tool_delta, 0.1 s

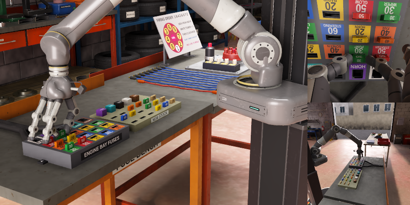R -304 515 1420, -1 100 -8, -54 -7 -84, 25, tips 0 -25 175, 30 98 175, 0 24 177, -30 99 175. Base. Camera 563, 0 29 96, 100 2 0

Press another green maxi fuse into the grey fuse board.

R500500503500500500485t500508497i500500500m500486495r500500500 B500500500
